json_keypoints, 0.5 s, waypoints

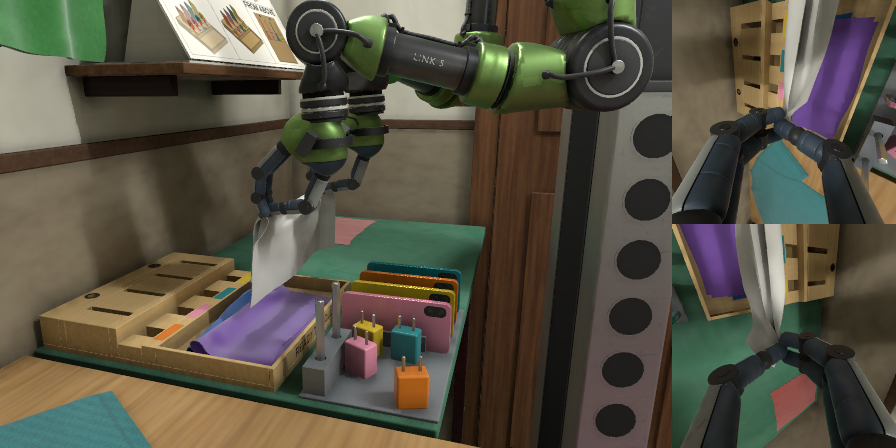R 374 45 193, 56 -12 -82, 80 -17 58, 0, tips 0 -5 141, 12 4 144, -12 3 144. L 416 236 193, 56 -13 -82, -80 17 -57, 0, tips 0 -2 139, 12 -7 144, -12 -5 143. Base. Camera 251 915 350, 11 -96 -25, -99 -11 -1
{"right": {"points": [306.1, 60.1, 291.5, 365.5, 46.9, 187.6, 381.5, 43.4, 199.1], "thumb": [0.0, -5.3, 140.8], "index": [11.5, 4.4, 143.8], "middle": [-11.5, 3.4, 144.1]}, "left": {"points": [348.5, 252.0, 291.4, 407.5, 237.6, 187.5, 423.5, 234.3, 199.0], "thumb": [0.0, -2.3, 139.4], "index": [11.5, -7.5, 144.5], "middle": [-11.5, -5.1, 143.4]}, "base": [0.0, 0.0, 0.000]}

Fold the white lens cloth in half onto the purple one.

{"right": {"points": [287.0, 133.4, 280.0, 343.7, 121.2, 174.5, 360.0, 117.6, 185.5], "thumb": [0.0, 10.8, 131.7], "index": [11.5, -7.9, 137.5], "middle": [-11.5, -11.0, 136.9]}, "left": {"points": [328.2, 324.3, 279.1, 384.9, 311.5, 173.6, 401.2, 308.0, 184.7], "thumb": [0.0, -14.9, 131.9], "index": [11.5, 7.6, 136.9], "middle": [-11.5, 7.3, 137.2]}}
